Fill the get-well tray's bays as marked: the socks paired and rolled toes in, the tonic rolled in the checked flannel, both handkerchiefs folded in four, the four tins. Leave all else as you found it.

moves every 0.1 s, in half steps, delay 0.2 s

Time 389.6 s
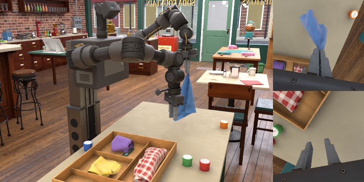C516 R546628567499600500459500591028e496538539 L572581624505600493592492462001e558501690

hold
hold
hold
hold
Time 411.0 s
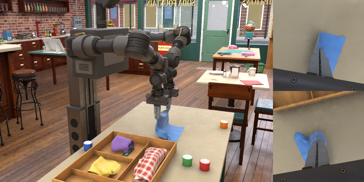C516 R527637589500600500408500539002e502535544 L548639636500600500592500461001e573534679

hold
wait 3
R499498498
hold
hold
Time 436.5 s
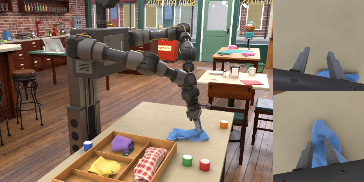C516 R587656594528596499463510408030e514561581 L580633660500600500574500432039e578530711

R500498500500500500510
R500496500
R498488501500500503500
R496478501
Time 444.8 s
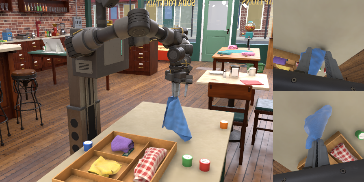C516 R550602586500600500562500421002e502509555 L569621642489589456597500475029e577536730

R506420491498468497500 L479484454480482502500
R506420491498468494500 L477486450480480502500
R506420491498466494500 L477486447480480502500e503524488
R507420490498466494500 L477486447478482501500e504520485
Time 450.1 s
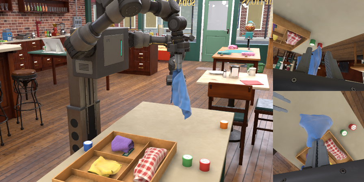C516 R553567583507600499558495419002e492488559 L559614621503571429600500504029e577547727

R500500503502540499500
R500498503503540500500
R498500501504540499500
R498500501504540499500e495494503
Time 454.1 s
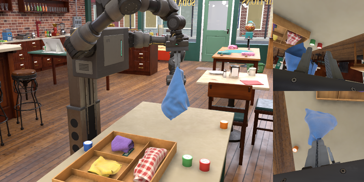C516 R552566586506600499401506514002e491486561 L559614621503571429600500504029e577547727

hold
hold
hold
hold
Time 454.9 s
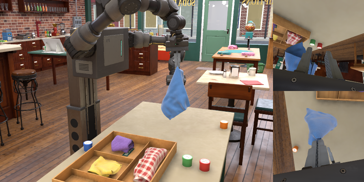C516 R552566586506600499401507514002e491486561 L559614621503571429600500504029e577547727

hold
hold
hold
hold
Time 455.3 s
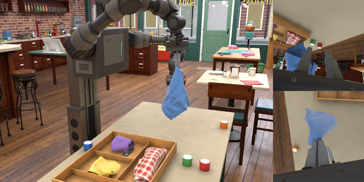C516 R552566586506600499401507514002e491486561 L559614621503571429600500504029e577547727

hold
hold
hold
hold
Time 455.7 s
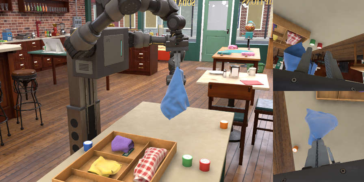C516 R552566586506600499401507514002e491486561 L559614621503571429600500504029e577547727

hold
hold
hold
hold
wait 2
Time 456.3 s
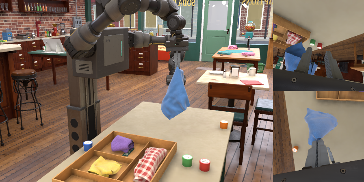C516 R552566586506600499401507514002e491486561 L559614621503571429600500504029e577547727

hold
hold
hold
hold
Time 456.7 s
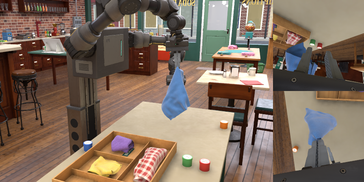C516 R552566586506600499401507514002e491486561 L559614621503571429600500504029e577547727

hold
hold
hold
hold
hold
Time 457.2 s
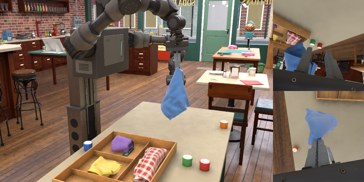C516 R552566586506600499401507514002e491486561 L559614621503571429600500504029e577547727

hold
hold
L502498489493502500500
L505494479486504500497
L509490469476506500500
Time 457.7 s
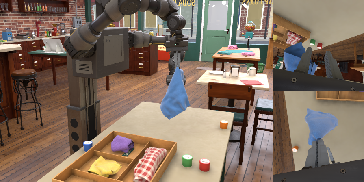C516 R552566586506600499401507514002e491486561 L559614620503570429600500504029e577547727

R500500500 L511486460470506499500
L509486457467506499500
L507488455468506501500
L507490455470506499500
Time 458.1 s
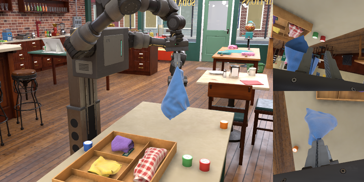C516 R552566586506600499401507514002e491486561 L561612613499557418600500499026e576556729

L506492454470506499500
L503494453473504500497e493542480
L500494456474504501500
L497496455477504502500
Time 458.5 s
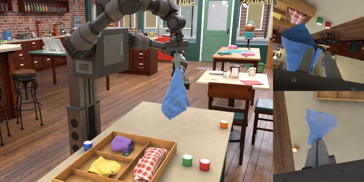C516 R552566586506600499401507514002e491486561 L562611605496541409600500495026e574564728

L499498457478504501500
L497498465484502502500
L497498475488502501500
L499498488
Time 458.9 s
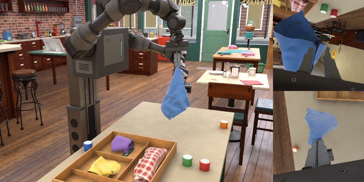C516 R552566586506600499401507514002e491486561 L562610595492524403600500492023e572573721

hold
hold
hold
L502502496
L505502489
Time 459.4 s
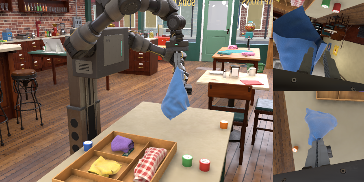C516 R552566586506600499401507514002e491486561 L562610593492521403600500491023e572575720

L506504484
L506504481
L505504479
L504504478
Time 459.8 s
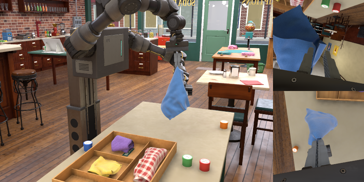C516 R552566586506600499401507514002e491486561 L563610591492521403600500491023e572575718

L502504479
L499504478
L498504477
L496504478e500502476
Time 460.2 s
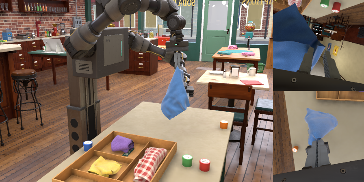C516 R552566586506600499401507514002e491486561 L564611586492521403600500491023e572576713

L497504482e500500480
L497502490e499502488
L498502494e498502494
L499500498e500500497
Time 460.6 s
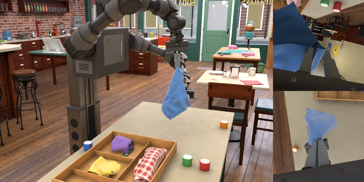C516 R552566586506600499401507514002e491486561 L563612582492521403600500491023e572577709

Le502498499
hold
hold
hold
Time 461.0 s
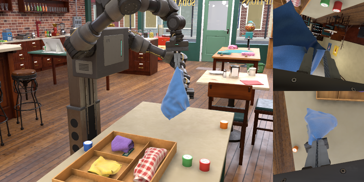C516 R552566586506600499401507514002e491486561 L563612581492521403600500491023e572577709

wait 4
L497500500498500501476
L494500499
L494500499500500500500
hold
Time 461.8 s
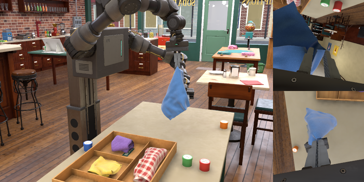C516 R552566586506600499401506514002e491486561 L563612581492521402600500491011e571577709

hold
hold
hold
hold
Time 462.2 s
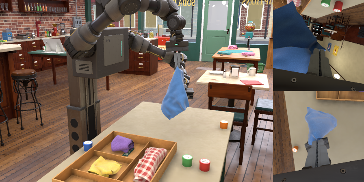C516 R552566586506600499401507514002e491486561 L562612581492521403600500491002e572577709

hold
hold
R497504500500494500500 L502500513507502500500
R494510499500486500500 L504500529516504498500
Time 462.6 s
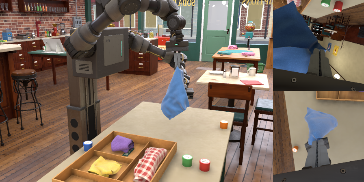C516 R552566586506600499401507514002e491486561 L562612581492521403600500491002e572577709

R492516496498478501500 L506496543525508497500
R489520495498474501500 L506496553531508495500
R488522497498470501500 L505494558534510496500
R489522498498468501500 L504494556534510496500e517420517
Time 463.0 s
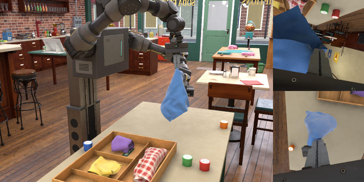C516 R551569585506600499400506500002e491487559 L563612589488536407599500487002e575567714

R487522499500468503500 L502490555535510494500e515416507
R487524499500468503500 L498488553535510494500e512416499
R487526499500468503500 L497488551535510494500
R484526499498466504500 L494486551535510494500
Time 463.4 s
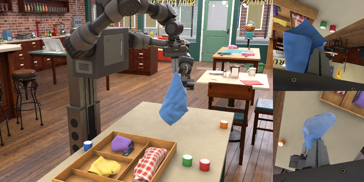C516 R549573585505600499402504480002e491487558 L564610599485554417598499482002e577555716

R483524500501464504500 L493482549536510492500
R484524502501464504500 L491480549536508492500
R484524502501466504500 L488478545536508492500
R484524502500466503500 L487478544536508492500
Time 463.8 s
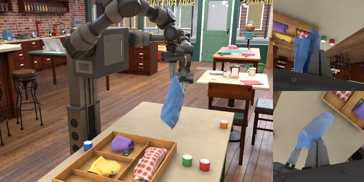C516 R545579585502600500411502454002e491489556 L563607611484575436597500475002e578536715

R485526503500466503500e501502502 L488478541535510490500
R485526503500466503500e501502502 L485478538535510490500
R485526506500466500500e502504499 L484480536535508490500
R485526506500466500500e502506496 L483478534535508490500
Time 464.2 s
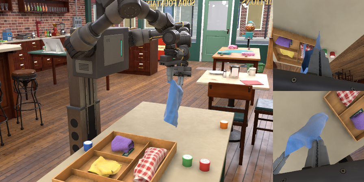C516 R542585586499600500425499434002e492490556 L560602620486589457595500469002e577523709

R483526504500466500500e502506496 L483478532533508488500
R483526504500466500500e503506498 L482478530535508487500
R483526507502468499500e503506498 L482480530535506487500
R483524507500470500500 L483480527533506488500
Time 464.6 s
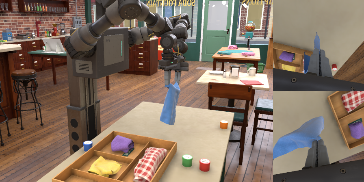C516 R539590587500600500441499419002e492491556 L558599626492597476594500465002e574514702

R487520507500474500500 L485482520527506490500
R491514504500482500500 L490486514519504492500
R497506502500490500500 L496492508509502496500
hold
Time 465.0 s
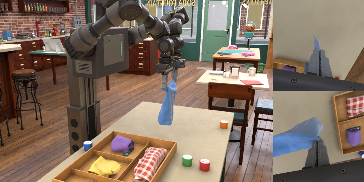C516 R536594588500600500459499409002e493492556 L555595631499600497592500462002e568504690

hold
R500500500
hold
hold
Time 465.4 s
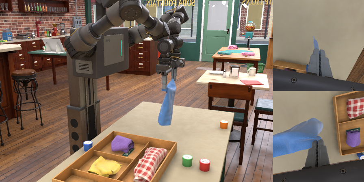C516 R536595588500600499461499408002e493493556 L554594632500600500592500461002e567502687

L499500498
L499502498
hold
hold
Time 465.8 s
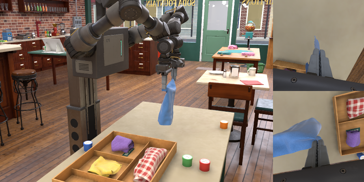C516 R536595588500600500461499408002e493493556 L554594631500600500592500461002e567502687

hold
hold
hold
hold
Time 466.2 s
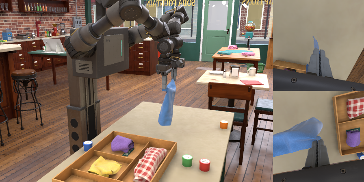C516 R536595588500600500461499408002e493493556 L554594631500600500592500461002e567502687

hold
hold
hold
hold
hold
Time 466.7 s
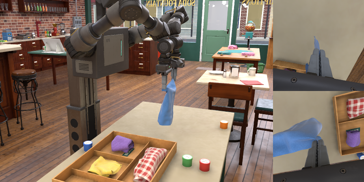C516 R536595588500600499461499408002e493493556 L554594631500600500592500461002e567502687

hold
hold
hold
hold
hold
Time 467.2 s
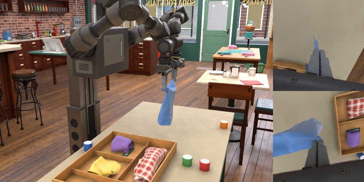C516 R536595588500600499461499408002e493493556 L554594631500600500592500461002e567502687

hold
R501500502501502502500 L500498500
R505502504502506503500 L503490498
R511506505503512505500 L511478495
R519510506504522509500 L519466492499500498500e489472508
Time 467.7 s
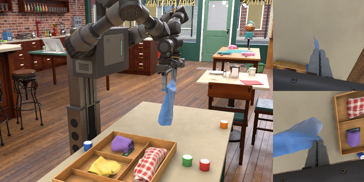C516 R537595588499600500460500409002e494493556 L554594631500600500592500461002e567502687

R524512510505528511500 L525458490
R528512515505530511500 L526454491499500498500
R529514516507530510500 L526454491498500497500
R530516518505532507500 L527454490
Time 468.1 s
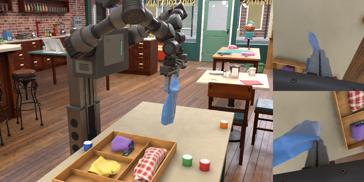C516 R541597590492600505444500417002e498498558 L559586629501600499592499461002e564497688

R531516519505534504500 L526456489498500497500
R531516522506532498500 L525458490498500497500
R532516524509532496500 L522460489
R530516525511530492500 L520464490498500497500
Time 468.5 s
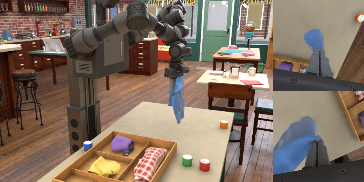C516 R547600594490599510428500430002e501503560 L564578627503600498592497461002e562493689

R530514525513528488500 L519468492
R527514527515526487500 L517472493498500497500
R527512527516524484500 L517476493
R526512526516524481500 L515478494498500497500
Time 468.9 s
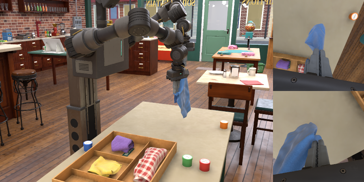C516 R553603599499598519416510447002e503510557 L568571626504600496592495461002e560490689

R523512525516522481500 L514480495
R517510520514516485500 L508486497
R511506512509512489528 L506490498499500498500
Re496504491
